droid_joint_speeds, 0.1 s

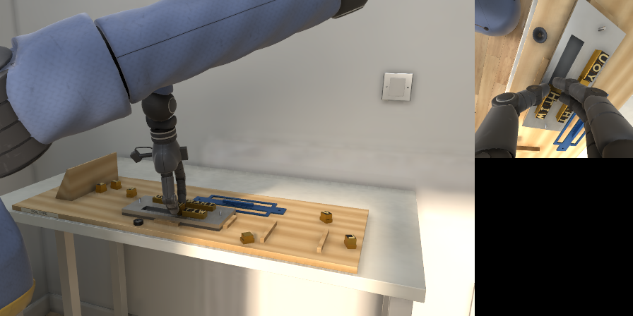R joints 116 36 -115 135 -70 -4 158, 594 -143 62, 20 1 -98, 87 45 18, 9, tips 0 -19 176, 15 7 176, -15 19 178. Torso joints 627. Base. Camera -232 -723 447, 87 42 -26, 44 -90 1

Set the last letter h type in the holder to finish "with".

[-0.01, 0.02, -0.01, 0.03, 0.00, -0.02, 0.01, 1.00, 0.000, 0.000, 0.000, 0.000, 0.000, 0.000, 0.000, 0.000, 0.000, 0.000, 0.000, 0.000, 0.00]
